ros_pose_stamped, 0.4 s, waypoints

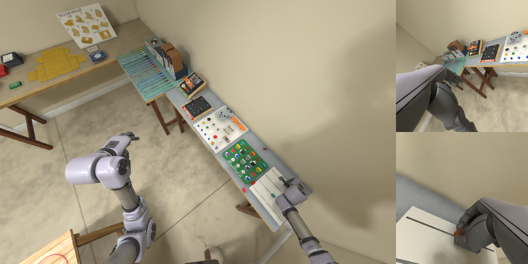R 234 -573 38, 4 -3 -100, 31 -95 4, 10, tips 15 35 124, 22 61 125, 5 60 125, -12 43 55, -28 40 50. L 427 265 373, 7 6 -100, -99 15 -6, 96, tips 15 12 123, 26 -105 124, 5 -106 125, -16 -106 122, -40 -102 103. Base. Head -6 64. Camera 221 -6 930, 43 -4 -90, -10 -100 0
right_pose: {position: {x: 0.2336, y: -0.5728, z: 0.0380}, orientation: {x: 0.987, y: 0.159, z: 0.019, w: 0.019}}
right_gripper: {position: 0.0104}
right_thumb: {thumb_x: 0.0148, thumb_y: 0.0348, thumb_z: 0.1243}
right_index: {index_x: 0.0217, index_y: 0.0608, index_z: 0.1252}
right_middle: {middle_x: 0.0050, middle_y: 0.0597, middle_z: 0.1250}
right_ring: {ring_x: -0.0118, ring_y: 0.0431, ring_z: 0.0554}
right_little: {little_x: -0.0278, little_y: 0.0405, little_z: 0.0503}
left_pose: {position: {x: 0.4275, y: 0.2648, z: 0.3733}, orientation: {x: -0.651, y: 0.758, z: 0.002, w: 0.045}}
left_gripper: {position: 0.0960}
left_thumb: {thumb_x: 0.0150, thumb_y: 0.0122, thumb_z: 0.1230}
left_index: {index_x: 0.0259, index_y: -0.1054, index_z: 0.1244}
left_middle: {middle_x: 0.0050, middle_y: -0.1062, middle_z: 0.1253}
left_ring: {ring_x: -0.0161, ring_y: -0.1063, ring_z: 0.1217}
left_little: {little_x: -0.0397, little_y: -0.1019, little_z: 0.1032}
base: {forward: 0.0000, left: 0.0000, turn_left: 0.000}
head: {pan: -0.099, tilt: 1.122}

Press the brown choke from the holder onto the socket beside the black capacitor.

right_pose: {position: {x: 0.2332, y: -0.5734, z: 0.0344}, orientation: {x: 0.994, y: 0.106, z: 0.018, w: 0.019}}
right_gripper: {position: 0.0000}
right_thumb: {thumb_x: 0.0159, thumb_y: 0.0458, thumb_z: 0.1211}
right_index: {index_x: 0.0217, index_y: 0.0553, index_z: 0.1234}
right_middle: {middle_x: 0.0050, middle_y: 0.0545, middle_z: 0.1228}
right_ring: {ring_x: -0.0116, ring_y: 0.0427, ring_z: 0.0558}
right_little: {little_x: -0.0276, little_y: 0.0406, little_z: 0.0502}
left_pose: {position: {x: 0.4275, y: 0.2646, z: 0.3733}, orientation: {x: -0.651, y: 0.758, z: 0.002, w: 0.045}}
left_thumb: {thumb_x: 0.0150, thumb_y: 0.0119, thumb_z: 0.1231}
left_little: {little_x: -0.0395, little_y: -0.1022, little_z: 0.1035}
base: {forward: 0.0001, left: 0.0000, turn_left: 0.000}
